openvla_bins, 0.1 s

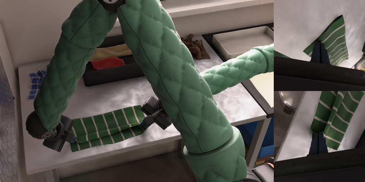R 27 120 1261, -47 47 74, -75 -66 -5, 2. L -227 166 1206, 25 33 91, 40 -89 21, 2. Camera 943, 0 -75 -66

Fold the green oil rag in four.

128 128 128 128 128 128 41 128 128 128 128 128 128 41
